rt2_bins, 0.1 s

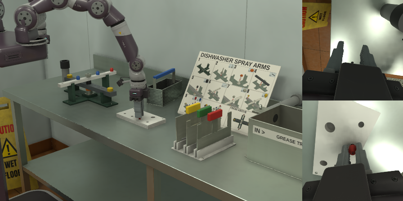R 351 -521 822, 0 0 -100, -87 -50 0, 16. L 386 326 939, 0 0 -100, 0 -100 0, 38. Base. Camera -827 -1891 1494, 64 70 -32, 73 -68 -2

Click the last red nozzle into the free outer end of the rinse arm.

0 123 138 138 128 128 132 255 128 128 128 128 128 128 153 128 128 128
